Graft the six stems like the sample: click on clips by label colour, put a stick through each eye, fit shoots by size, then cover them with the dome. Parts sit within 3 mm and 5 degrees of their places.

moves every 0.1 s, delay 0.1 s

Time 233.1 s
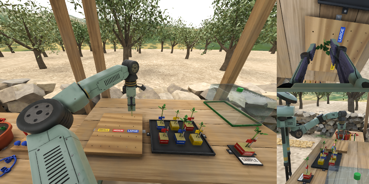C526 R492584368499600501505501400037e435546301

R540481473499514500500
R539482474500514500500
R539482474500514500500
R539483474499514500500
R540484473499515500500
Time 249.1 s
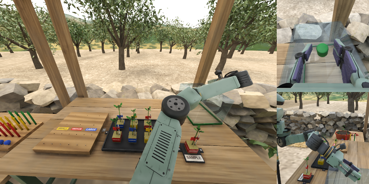C526 R621567402507553584600500491051e534554319

R500500500500500500460
R500500500500500500462
hold
hold
hold
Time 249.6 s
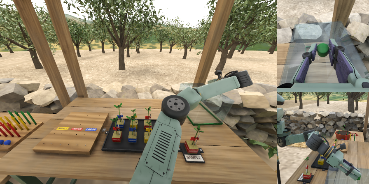C526 R621567402507553584600500491030e534554319

hold
hold
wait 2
R500498500
R500492500
R500484500500501500500
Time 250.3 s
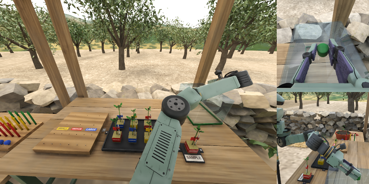C526 R621567402507553584600500491030e534554319

R500472499500505500500
R500462499501509499500
R499453500501512499500
R498447499501514500500
R489449495500514500500e482487502
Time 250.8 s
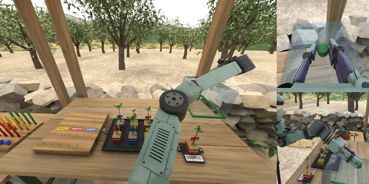C526 R621548402520553582597500476030e531548317

R480454491500514500500e472494509
R467462488501514500500e456499516
R459471485501514499500e444501518
R454480483500514499500
R453487482500514500500
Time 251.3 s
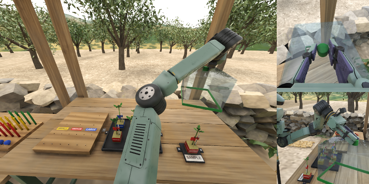C526 R605527395542553574587500451030e512544322

R451490481500514501500
R450492481500515500500
R450493481500515500500
R449493481500514500500e456518501
R450492480499514500500
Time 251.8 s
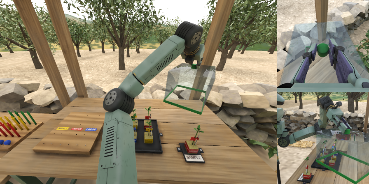C526 R579521385561552560570500429030e481549326

R450493480499514500500
R451493481500514500500e463511492
R450492480500514500500e466510491
R449492480499515501500e473511492
R450493480499515501500e478510493
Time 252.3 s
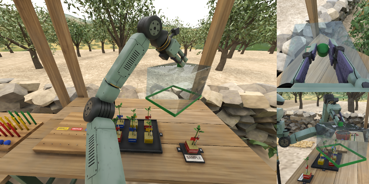C526 R552517374574552542549500413030e461557323

R451493481500514500500e480509493
R450493480500514500500e482507493
R449493480499514500500e486504494
R451493481499514500500e482498489
R451493481499514500500e475489481
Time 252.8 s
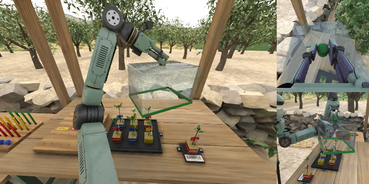C526 R525512363583553520523500403030e451561320

R450493480500515500500e472483476
R449493480500514500500e473481473
R450496481500514500500e477482474
R456506482499513500500e479490478
R464516486499512500500e481500482
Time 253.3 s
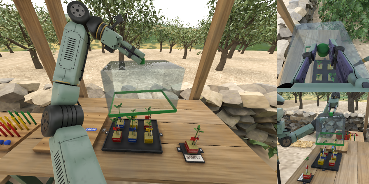C526 R498509353585552496495501400030e438553308

R478520492500509501500e486505488
R490518497500506501500e492508494
R498511499
hold
hold
